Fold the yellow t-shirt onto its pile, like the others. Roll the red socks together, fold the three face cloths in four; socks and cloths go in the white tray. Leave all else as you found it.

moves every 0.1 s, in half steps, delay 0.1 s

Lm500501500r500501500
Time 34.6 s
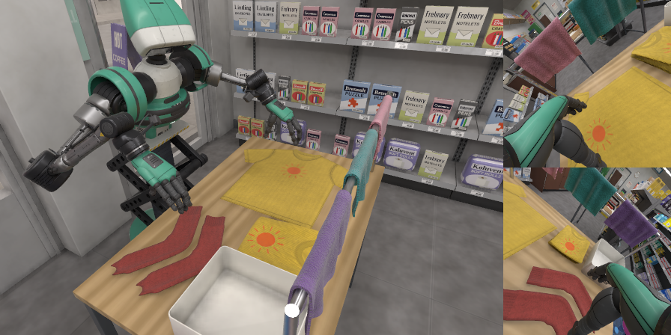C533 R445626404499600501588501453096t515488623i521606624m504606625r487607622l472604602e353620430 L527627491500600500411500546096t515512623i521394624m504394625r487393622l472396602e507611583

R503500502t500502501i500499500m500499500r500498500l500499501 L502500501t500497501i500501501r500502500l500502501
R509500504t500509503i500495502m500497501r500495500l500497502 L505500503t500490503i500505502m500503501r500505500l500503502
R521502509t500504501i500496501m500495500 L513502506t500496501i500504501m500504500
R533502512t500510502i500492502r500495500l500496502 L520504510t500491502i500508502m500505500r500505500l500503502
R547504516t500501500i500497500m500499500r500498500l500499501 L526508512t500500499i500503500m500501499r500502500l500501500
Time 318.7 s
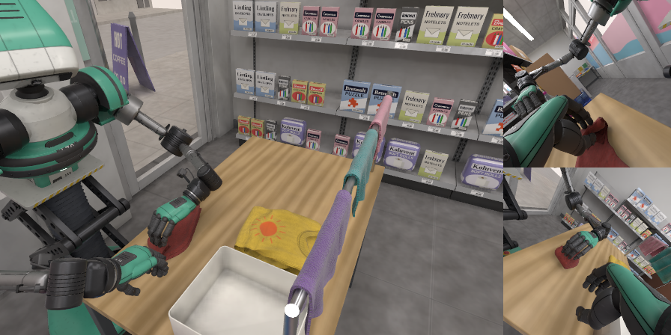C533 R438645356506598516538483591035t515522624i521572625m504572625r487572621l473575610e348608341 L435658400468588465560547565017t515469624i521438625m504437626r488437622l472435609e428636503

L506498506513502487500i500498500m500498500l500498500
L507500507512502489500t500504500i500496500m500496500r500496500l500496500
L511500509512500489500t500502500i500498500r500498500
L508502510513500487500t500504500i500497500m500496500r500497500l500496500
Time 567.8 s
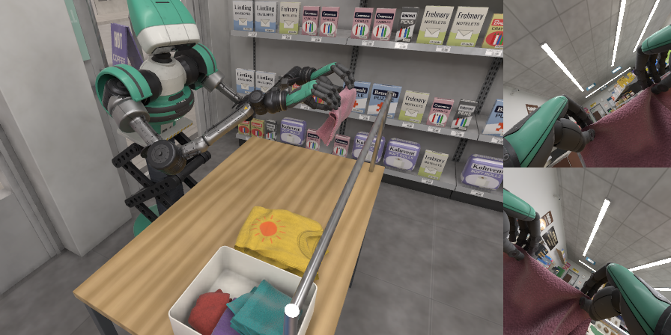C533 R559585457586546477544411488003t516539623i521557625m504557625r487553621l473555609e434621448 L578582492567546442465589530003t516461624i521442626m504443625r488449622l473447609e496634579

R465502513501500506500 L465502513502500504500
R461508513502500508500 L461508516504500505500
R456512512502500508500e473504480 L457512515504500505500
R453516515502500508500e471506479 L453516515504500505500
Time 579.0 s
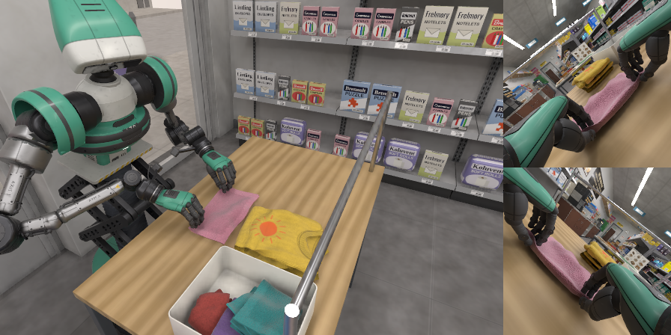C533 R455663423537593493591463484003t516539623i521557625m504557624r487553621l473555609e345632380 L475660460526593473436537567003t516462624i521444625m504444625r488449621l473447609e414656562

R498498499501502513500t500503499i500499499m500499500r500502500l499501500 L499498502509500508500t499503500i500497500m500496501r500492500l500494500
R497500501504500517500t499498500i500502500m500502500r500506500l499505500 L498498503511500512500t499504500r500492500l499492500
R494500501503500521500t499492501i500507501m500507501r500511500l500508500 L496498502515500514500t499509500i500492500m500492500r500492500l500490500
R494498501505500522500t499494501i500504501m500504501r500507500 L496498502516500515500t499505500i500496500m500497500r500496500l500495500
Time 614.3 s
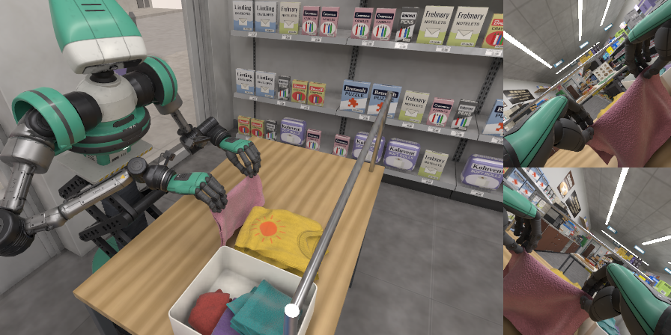C533 R477631403560579486577439482004t516540622i520559625m504559625r487555622l473557609e356625374 L498632441545579458443562554000t515457622i521441625m504442625r488446621l473444609e435656541

R488512492 L487510491
R487512491 L487512491
R487514491 L487510491
R485516493 L487512491
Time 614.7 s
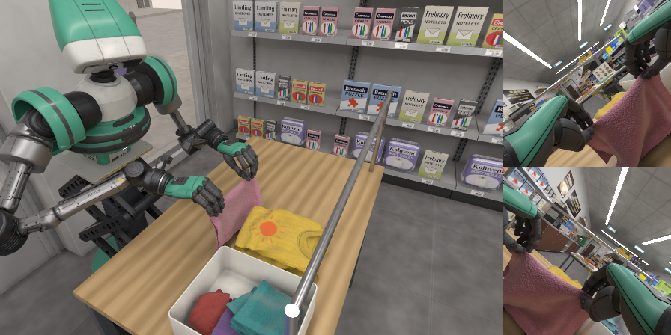C533 R475633402560579486577439482004t516540622i520559625m504559625r487555622l473557609e352624373 L495634440545579458443562554000t515457622i521441625m504442625r488446621l473444609e433657541

R485516493 L485512493
R486514496 L486512496
R486514496 L485512497
R486516500 L486512500502500501500
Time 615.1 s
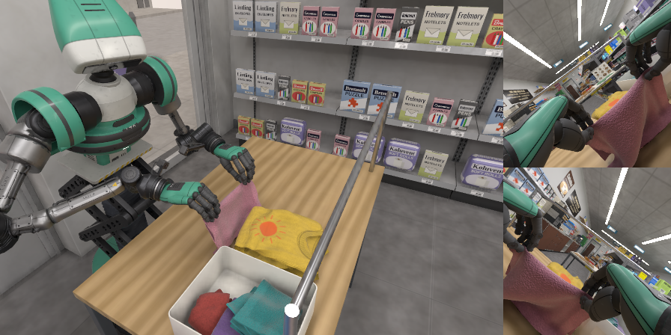C533 R472637400560579486577439482004t516540622i520559625m504559625r487555622l473557609e348623373 L493637438545579458443562554000t515457622i521441625m504442625r488446621l473444609e431658541

R483518501501498503500 L483514501
R482518502 L482514502502502504500
R481518504500498504500 L479514503502502504500
R481518504501498506500 L481512504502502504500
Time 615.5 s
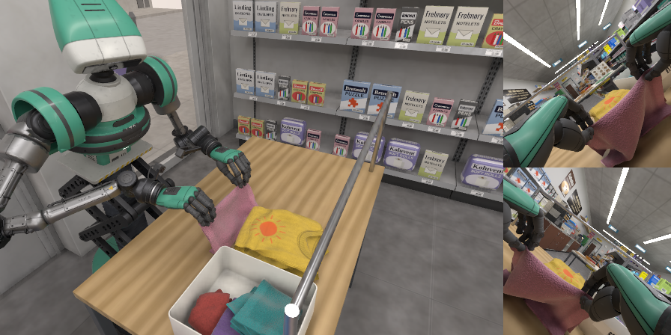C533 R469640400559580487578440482004t516540622i520559625m504559625r487555622l473557609e345622373 L489640438544580458442561555000t515457622i521441625m504442625r488446621l473444609e428658542

R483516504 L482512505503502502500
R483514504501500503500 L485510505503500502500
R488512504501500503500 L489508502503500502500
R492506502 L492504502
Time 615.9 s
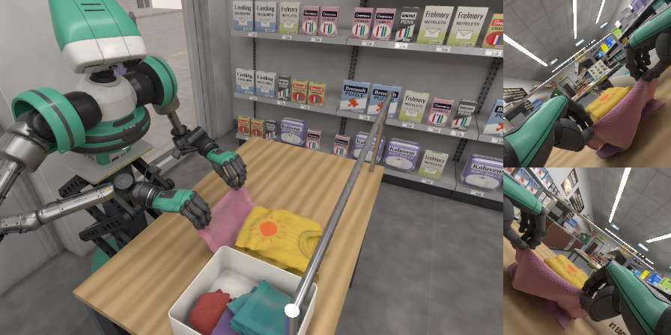C533 R465644401557581487579442483004t516540622i520559625m504559625r487555622l473557609e342620373 L486643439542581460442558557000t515457622i521441625m504442625r488446621l473444609e426659543

hold
hold
L500500500
hold
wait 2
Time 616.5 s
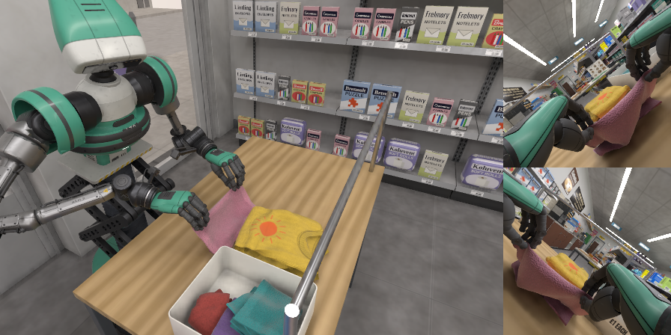C533 R464645401556582488580442483004t516540622i520559625m504559625r487555622l473557609e341620373 L485643439541582460441557557000t515457622i521441625m504442625r488446621l473444609e425659543

R500496500 L500496500
R502492501 L502492501
R503486502 L503484502498500499500
R503480502499500497500 L503478502
R505474503 L505472503497498498500e514498497
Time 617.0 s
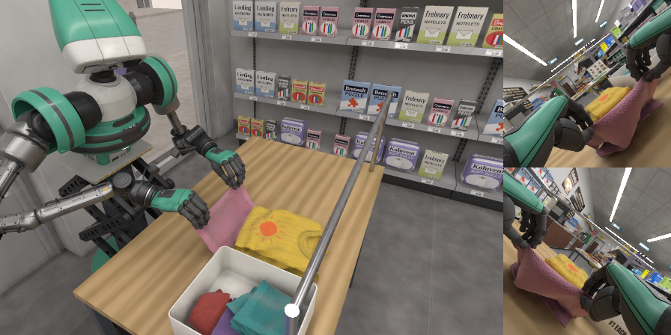C533 R465643402556582488580442483004t516540622i520559625m504559625r487555622l473557609e341620373 L485641439542582460441558557000t515457622i521441625m504442625r488446621l473444609e426659543

R505472503498502496500 L507470504
R507470504498502496500 L507470504498498496500
R507472504499502494500 L508470505498498496500
R508474505 L509472504
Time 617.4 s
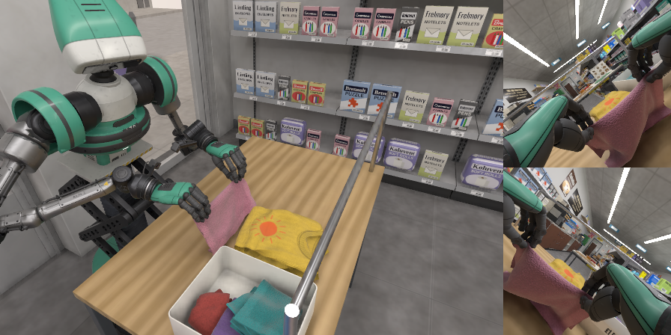C533 R466637402558580486578440482004t516540622i520559625m504559625r487555622l473557609e343620373 L486635440544580459442560555000t515457622i521441625m504442625r488446621l473444609e429658542

R509478504499500497500 L509476504497500498500
R511482505499500497500 L509480504497500498500
R514484504500500496500 L514484504498500496500
R518484505499500494500 L518484505498500496500
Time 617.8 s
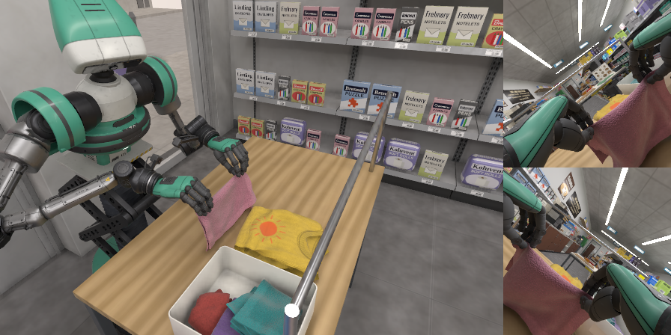C533 R468633403560579486577438482004t516540622i520559625m504559625r487555622l473557609e346621373 L488631441545579458442562554000t515457622i521441625m504442625r488446621l473444609e431658541

R521484504 L523484505498500496500
R523486505498500496500e527510503 L525486506497500498500
R525486506499500494500e527510503 L526486505497500498500
R526486505 L526486505495500497500
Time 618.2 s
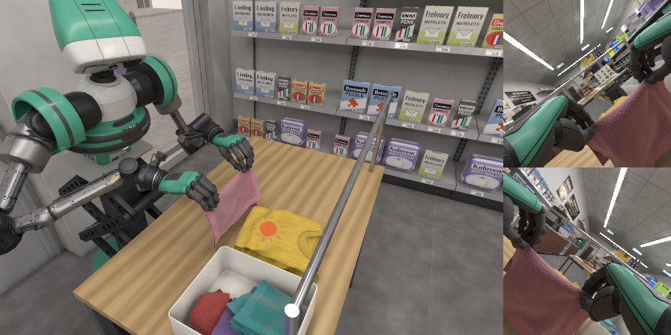C533 R473630404562577485575436483004t516540622i520559625m504559625r487555622l473557609e350624373 L493628442547577456444564553000t515457622i521441625m504442625r488446621l473444609e433657541

R526488505500500496500 L524488504
R522490502 L521490504498500496500
R518492505499500497500 L518492505
R512494503499500497500 L514494504
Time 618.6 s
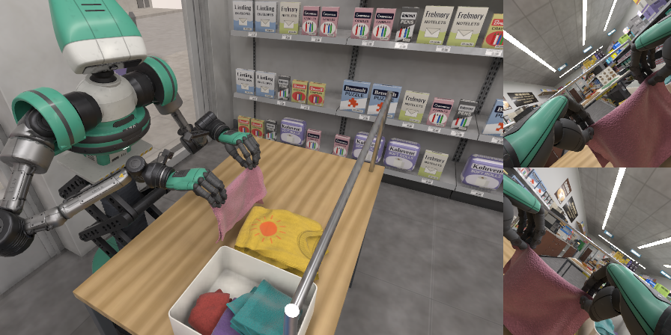C533 R478628405564575485573434483004t516540622i520559625m504559625r487555622l473557609e355626374 L498625442548575455445566551000t515457622i521441625m504442625r488446621l473444609e436656542

R508496503 L511496502498500499500
hold
hold
hold
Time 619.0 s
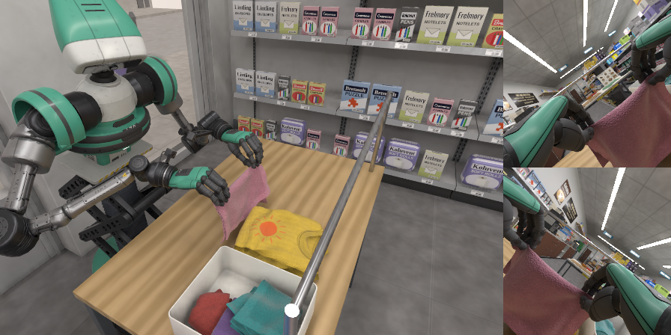C533 R479627405565574485573433483004t516540622i520559625m504559625r487555622l473557609e357627375 L500625443549574454446567551000t515457622i521441625m504442625r488446621l473444609e437655542

hold
hold
hold
hold
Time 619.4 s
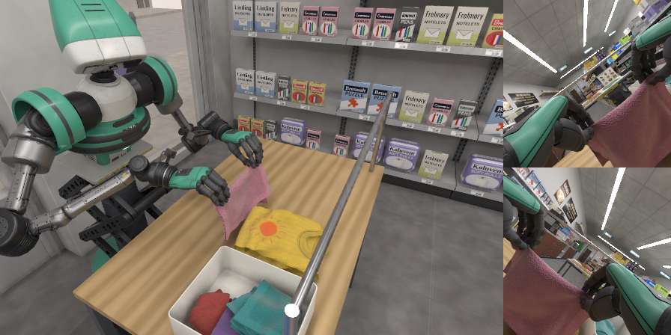C533 R479627405565574485572433483004t516540622i520559625m504559625r487555622l473557609e357627375 L500625443549574454446567551000t515457622i521441625m504442625r488446621l473444609e437655542

hold
hold
hold
hold
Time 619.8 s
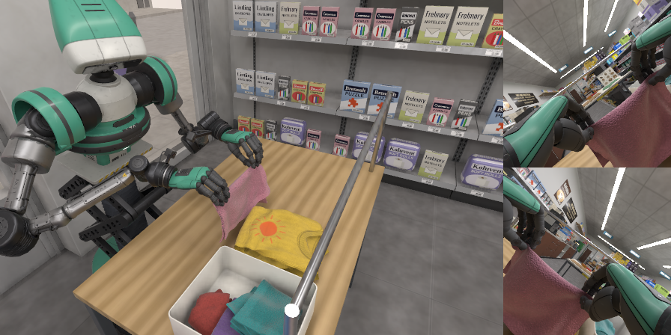C533 R479627405565574485572433483004t516540622i520559625m504559625r487555622l473557609e357627375 L500625443549574454446567551000t515457622i521441625m504442625r488446621l473444609e437655542

hold
hold
R504500500 L503500502
R509502501 L508504503
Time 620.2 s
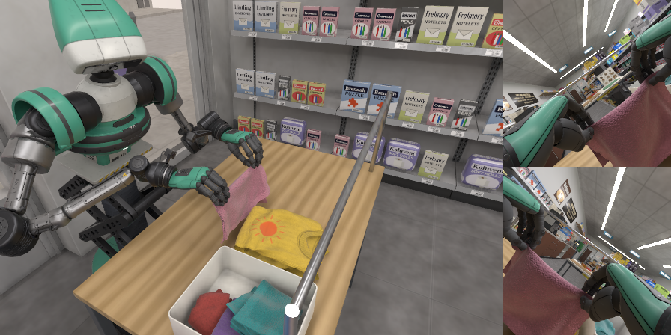C533 R479627405565574485572433483004t516540622i520559625m504559625r487555622l473557609e357627375 L500625443549574454446567551000t515457622i521441625m504442625r488446621l473444609e437655542

R515506503499500497500 L514508504499500497500
R517508504 L517510504
R516510505499500497500 L517510504498500499500
R512508503 L512510503
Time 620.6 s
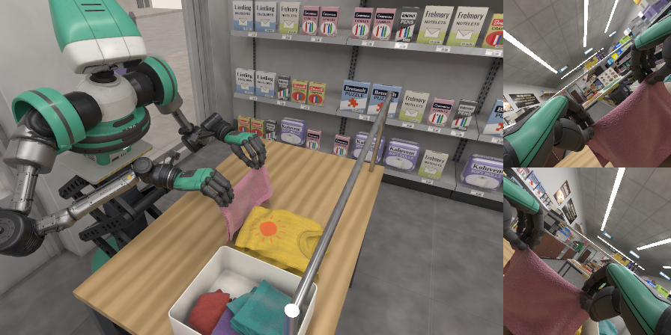C533 R482629406566574485572432483003t516540622i520559625m504559625r487555622l473557609e359629376 L503626443549574454446568551000t515457622i521441625m504442625r488446621l473444609e437655543

R504510500 L503512502
R497510501 L496512502
R490512501 L490512501
R487512501499500502500 L488512500
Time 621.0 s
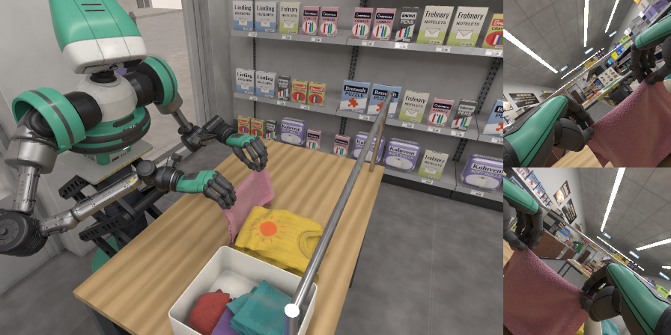C533 R483631406566573485571432483003t516540622i520559625m504559625r487555622l473557609e360630377 L503629444549573453446568550000t515457622i521441625m504442625r488446621l473444609e436655544

R486512500501500503500 L487512499502500501500
R486512500 L486512500
R486510500501500503500 L483510501503500502500
R483506501501500503500 L481508500
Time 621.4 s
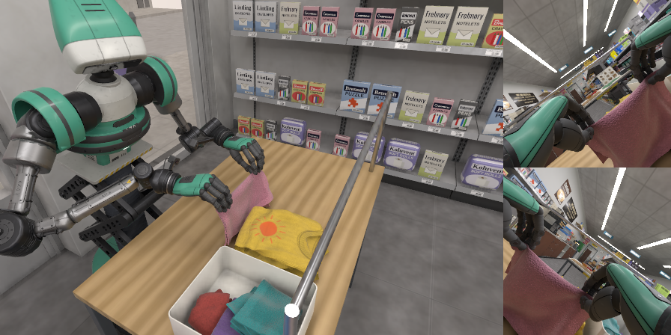C533 R480634406565574485572433483003t516540622i520559625m504559625r487555622l473557609e357630377 L501632444549574454446567551000t515457622i521441625m504442625r488446621l473444609e434656545

R481504500501500503500 L481504500502500504500
R478506500501500506500 L480506501502500504500
R478506500501500506500 L477504502504500505500
R477506502501500506500 L477506502504500505500
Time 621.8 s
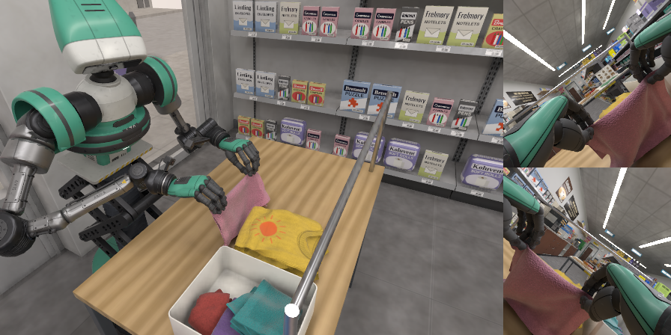C533 R476635406563576485574435483004t516540622i520559625m504559625r487555622l473557609e354629376 L497633444547576455444565552000t515457622i521441625m504442625r488446621l473444609e432657545

R477506502501500506500 L477506502504500505500
R478508505502500508500 L477508502504500505500
R477510506502500508500 L476508504506500506500
R477514506502500508500 L477512506506500506500
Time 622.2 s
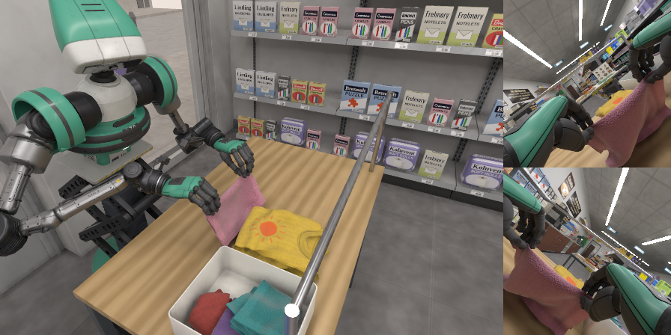C533 R472637407560579486577439482004t516540622i520559625m504559625r487555622l473557609e351627375 L492635444545579458442561554000t515457622i521441625m504442625r488446621l473444609e430658545

R476518508502500511500e487484491 L475518510507500507500
R475522510502500511500 L475522510509502508500
R474522512502498511500 L475522510511502509500
R475524510503498514500 L475524510511502509500
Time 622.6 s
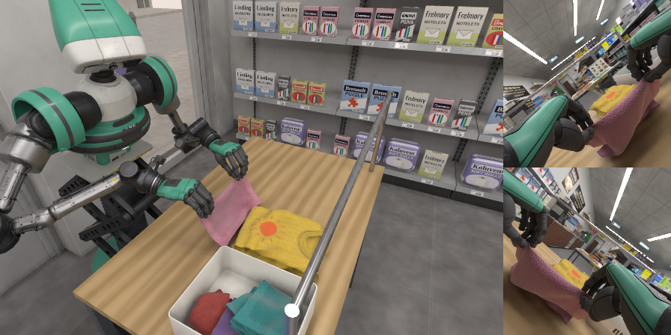C533 R467641409554583487581444481004t516540622i520559625m504559625r487555622l473557609e348624374 L487639446540583462440555557001t515457622i521441625m504442625r488446621l473444609e428658546

R477522509503498514500 L476520508508502510500
R481520507502498511500 L478518508506502509500
R484516506502500508500 L485514505506500506500
R491510503501500506500 L491510503
